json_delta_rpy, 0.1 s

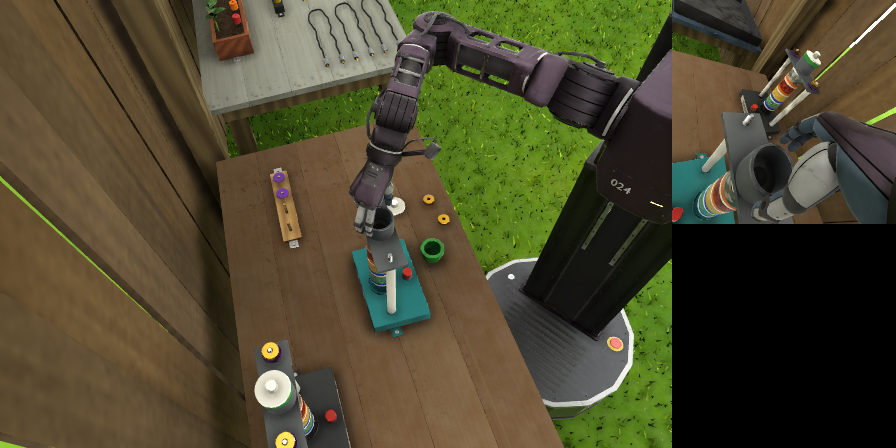R 418 -348 321, -1 2 -100, 99 13 0, 66, tips 13 0 105, 20 80 106, 5 79 105, -8 34 48, -18 33 44. Base. Camera 802 9 1099, -34 -43 -83, -67 73 -10

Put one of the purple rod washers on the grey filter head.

{"arm": {"position": {"x": -0.2, "y": -11.5, "z": 4.8}, "rotation": {"roll": 0.1, "pitch": 0.0, "yaw": -1.8}, "grip": 0.97, "index": {"index_x": 0.1, "index_y": 1.5, "index_z": 0.5}, "ring": {"ring_x": -1.0, "ring_y": 0.9, "ring_z": 2.4}, "little": {"little_x": 0.0, "little_y": 1.0, "little_z": 1.4}}}
